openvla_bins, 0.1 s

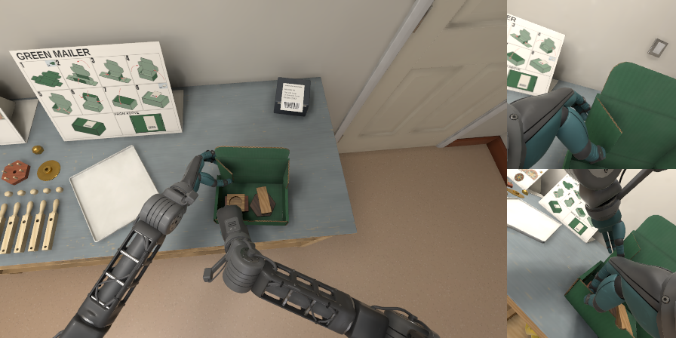R -74 154 730, -5 20 98, -28 -94 18, 0, tips 18 43 123, 19 56 125, 6 51 125, -12 47 121. L -85 -1 716, 75 -2 66, 32 88 -34, 59, tips 15 -8 124, 21 -82 125, 4 -82 125, -12 -82 122. Base. Head 0 69. Camera 1616, 0 -36 -93

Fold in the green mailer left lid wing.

128 128 128 128 128 128 0 128 128 128 128 128 128 128 128 128 128 128 128 130 123 130 128 128 128 158 128 128 128 128 128 128 128 128 128 128 128 128 128 128 128 128 128
